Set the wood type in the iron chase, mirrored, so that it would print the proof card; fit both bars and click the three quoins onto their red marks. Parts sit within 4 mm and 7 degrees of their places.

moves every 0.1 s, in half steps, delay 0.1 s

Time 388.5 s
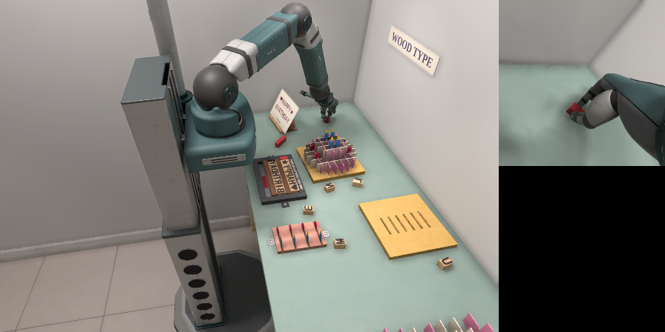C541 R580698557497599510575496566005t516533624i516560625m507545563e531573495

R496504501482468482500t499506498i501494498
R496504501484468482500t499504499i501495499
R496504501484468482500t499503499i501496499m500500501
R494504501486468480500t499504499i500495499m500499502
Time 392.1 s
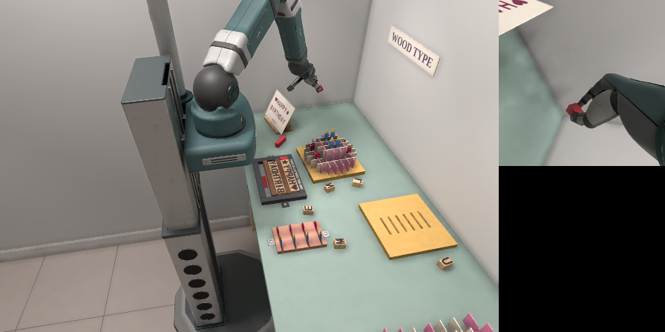C541 R566664568561578511491493599006t515531625i515561626m507544571e516549495

R413480487498496512500
R412486482498496512500
R412492478499496510500
R410496478501496510500
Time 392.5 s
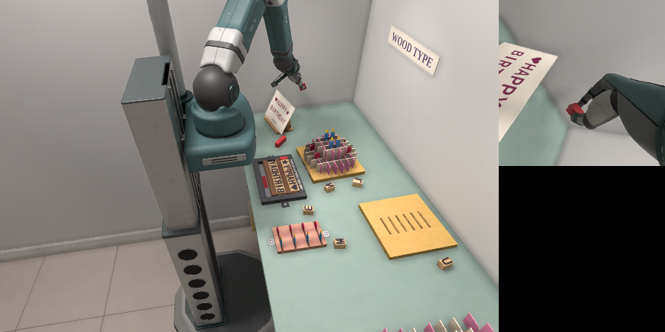C541 R547660564554583513488492599006t515531624i515561626m506544572e507540492

R411500474498496512500m500500501
R413502471498496512500
R415506469498496512500
R416512467496496512500
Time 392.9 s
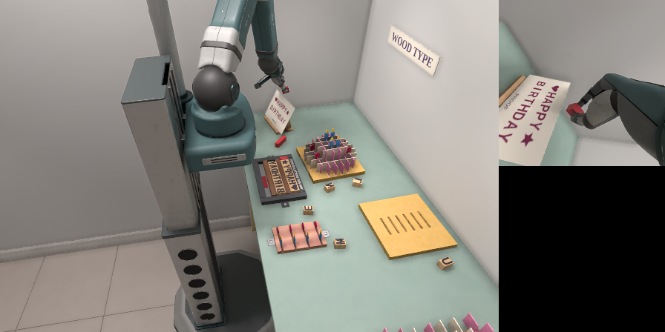C541 R529660558547587515485491599006t515531624i515561626m506544572e500534491

R418520463496496512500
R422528462499496510500
R429540460497496510500
R432550461497498510500
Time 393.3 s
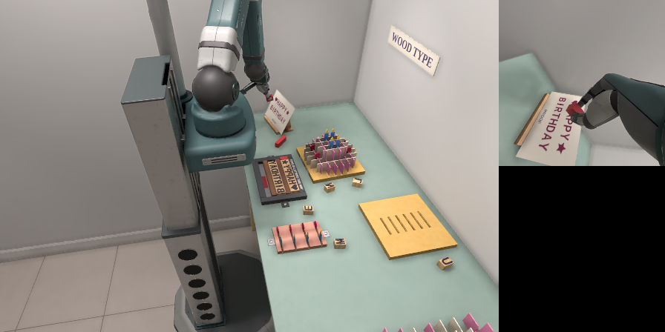C541 R512665550539591515483491598006t515531624i515561626m506544572e494533491

R442562464497498510500
R454572468497498508500
R465580475
R476584483497500504500
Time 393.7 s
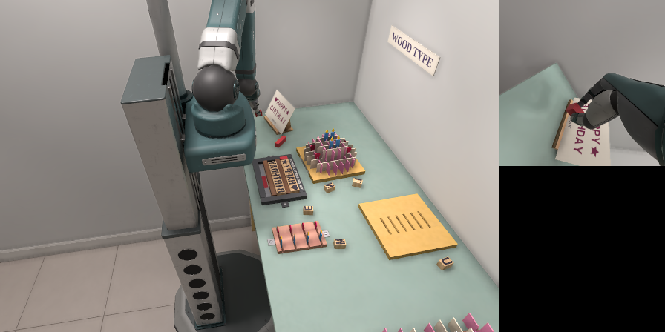C541 R501679542533593513481493598006t515531624i515561626m506544572e491541499

R485580492497500504500
R491572495
R496550497
R498530500
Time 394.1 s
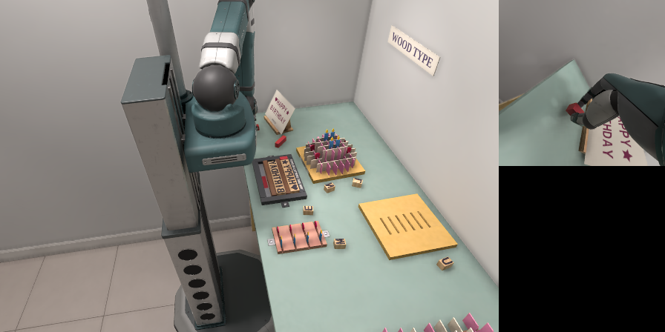C541 R498694541531594512481493598006t515531624i515561626m506544572e491557509

R498518500
R500514500
R500512500
R500512500
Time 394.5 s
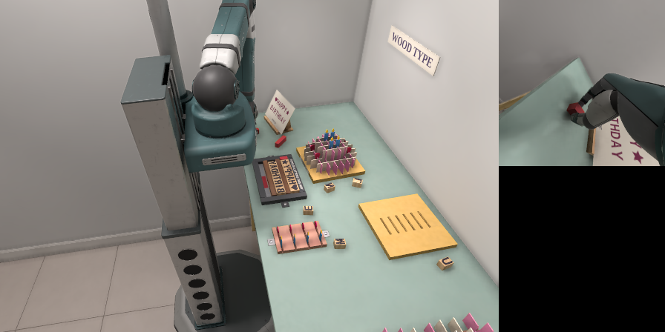C541 R498699541531594512481493598006t514531624i515561625m506544572e491562511

R500512500
R500510500
hold
hold
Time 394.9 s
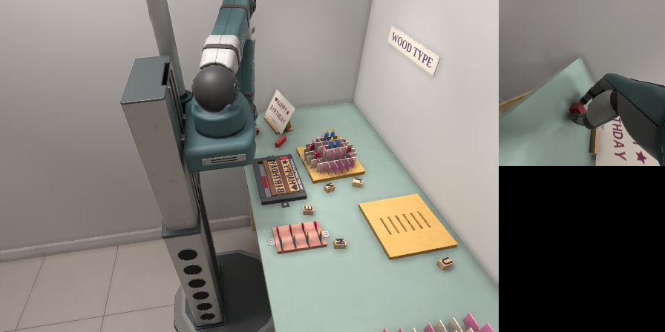C541 R498701541531594512481493598005t514532624i515561626m506544572e491564512

R500504502t501500500i500499500
Rt500499500i500499500
R500502500t500498500i500502500
R500500500t500496500i500504500
R500484500
R500464500
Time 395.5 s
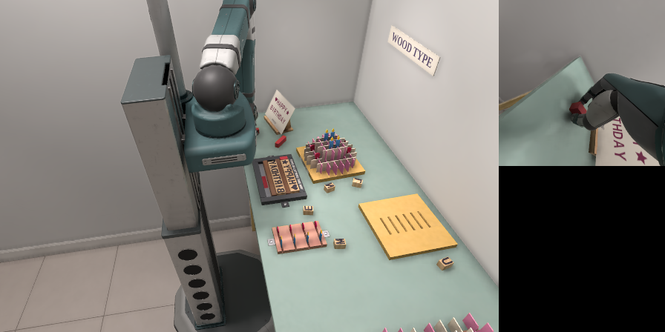C541 R498700541531594512481493598009t514530624i515564626m506544573e491564512

R498450500i500502500m500500501
R498448500t501500501
R500468500m500500501
R500488500
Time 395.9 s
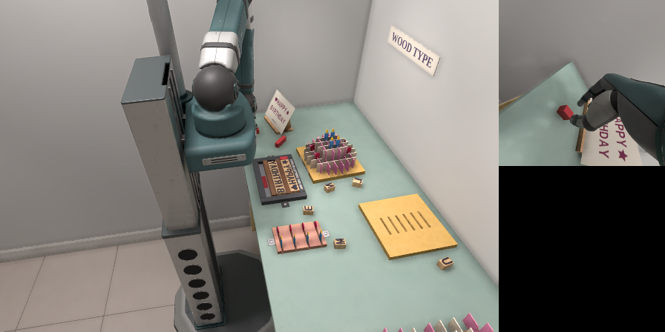C541 R498690541531594513481493598012t514528624i516566626m507544573e491554508

Rt501500500
hold
hold
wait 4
B498500498
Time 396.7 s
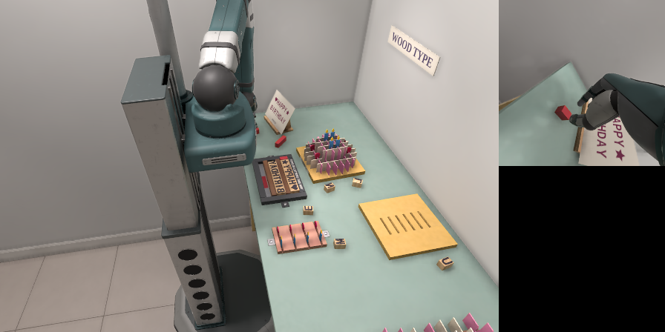C541 R498690541531594513481493598012t515528625i516566626m507544574e490553507

B492500493
R498500500 B484500485
B475501476
B467501467
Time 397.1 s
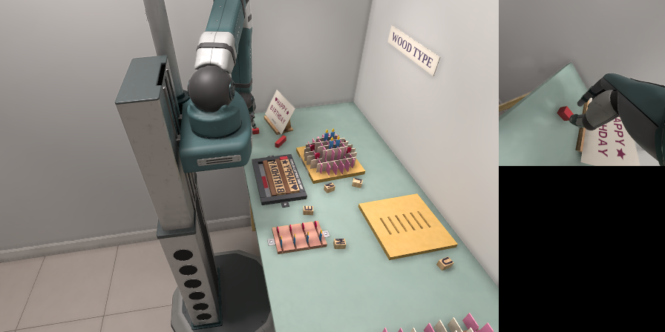C541 R496690540531594512483493598012t515528625i516566626m507544574e488553506

R500500498 B459502461
B452502455
B446503450
R500498500 B441503445
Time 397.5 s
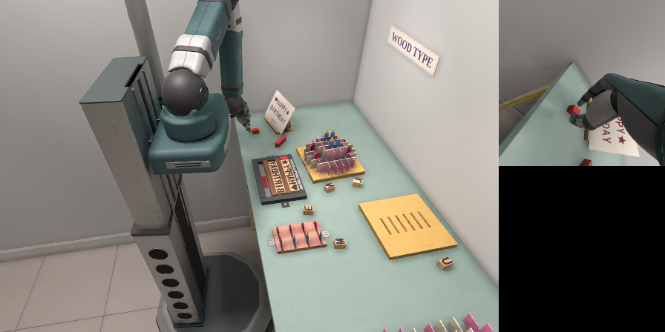C541 R490690533533594508495493600012t515528625i516566626m507544574e480553502

B437504442
B433504439
B430504437
B428505436
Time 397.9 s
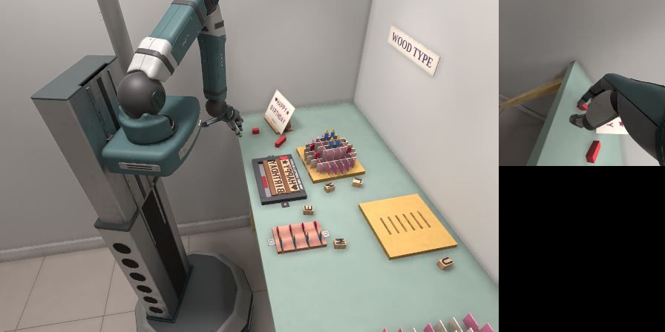C541 R481690525534594502513493599012t515528625i516566626m507544574e465553496

B428505434
B428505436
B431504439
B433504441
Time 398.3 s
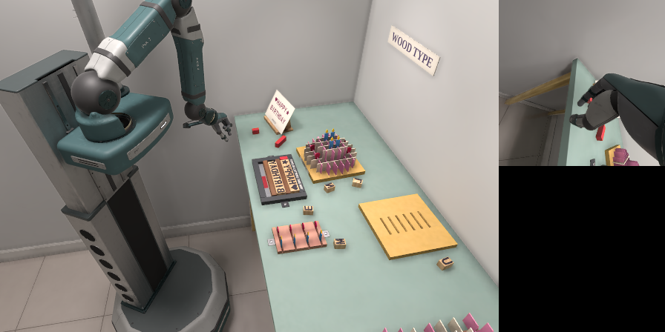C541 R468690518533594495532493594012t515528625i516566626m507544574e447553493

B437504444
B441504447
B448503454
B454502460
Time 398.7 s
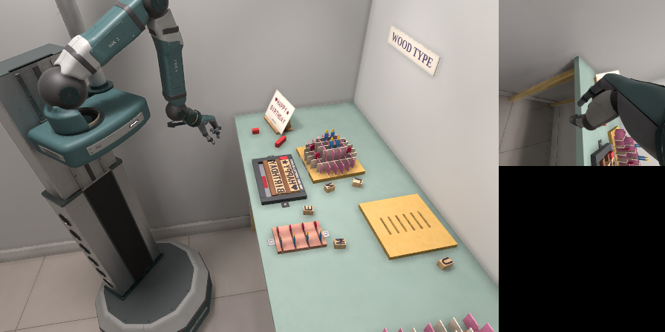C541 R456690514532594490548493587012t515528625i516566626m507544574e431553493

B461502467
R500500500 B468502472
B477501480
B485501488
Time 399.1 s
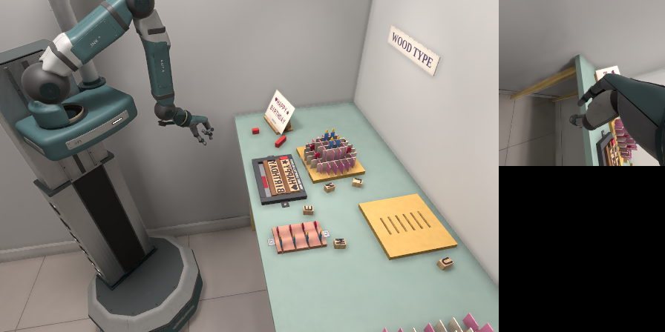C541 R448690513531594487556493582012t515528625i516566626m507544574e420553495

hold
R500500500
hold
hold
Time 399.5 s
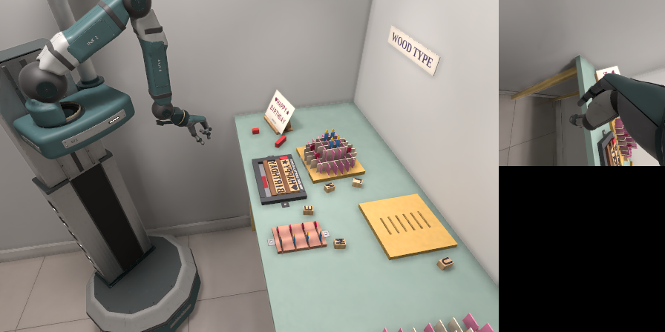C541 R447690514531594486557493582012t515528625i516566626m507544574e418553496

hold
hold
R500500500500500500500
hold
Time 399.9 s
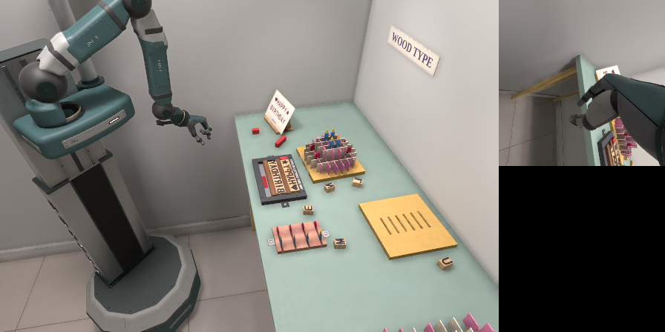C541 R447690514531594486557493582012t515528625i516566626m507544574e418553496

hold
R508500504501504502500t500496500i500504500
R520500509505508503500t500492500i500508500
R537498517511516507500
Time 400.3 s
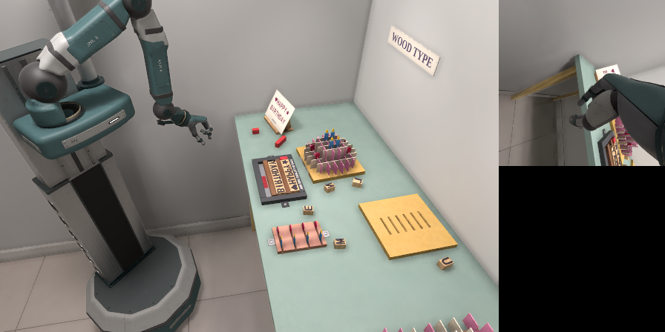C541 R448690514529595487559493581015t515526625i516568626m507544574e418553495

R550498524514522512500
R558498528517524512500
R562498530517526512500
R562498530517526512500
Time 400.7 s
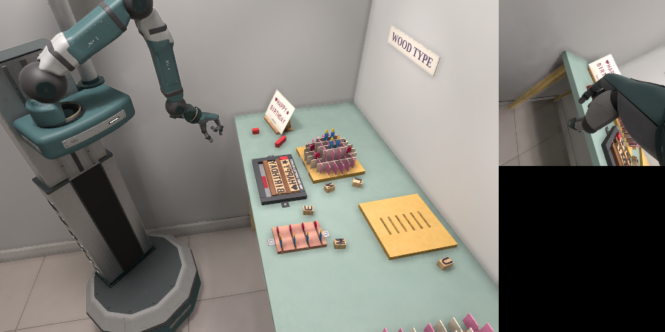C541 R457690519522597492570490571024t515520625i516574626m507544574e419553494

R562498530517526512500
R561500528517526512500
R561500528519526511500
R561500528519526511500
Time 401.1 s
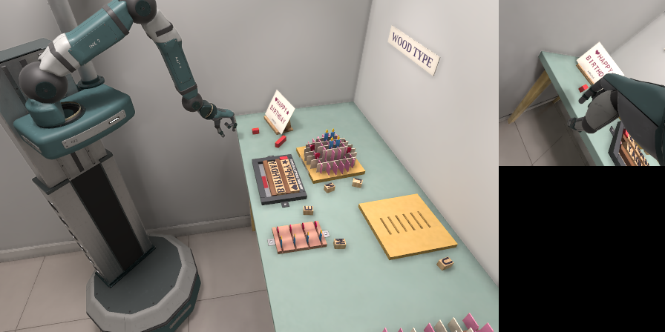C541 R470690526511599502583490555024t515520625i516574626m507544574e421556493

R564498529520526512500
R564498529518526513500
R562500527517526512500
R561500525519524511500
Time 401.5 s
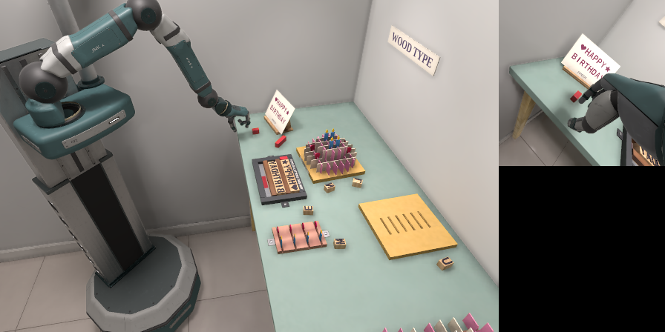C541 R483690533503599514593492536024t515520625i516574626m507544574e423561493

R557500524517524509500
R544500516513518507500
R527498509508512504500
R512498503
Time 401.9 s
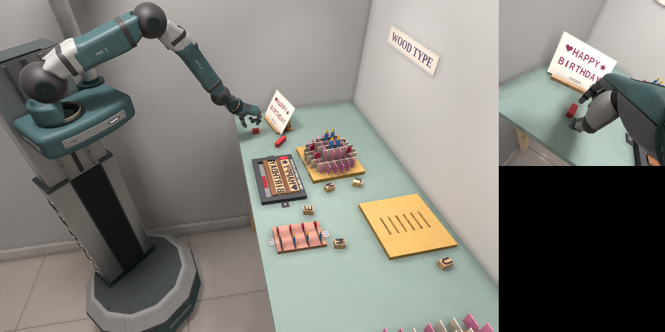C541 R495690539499597526598496518024t515520625i516574626m507544574e426567493

hold
R500500500
R500500500500500500500
hold
R500500500
R505506503
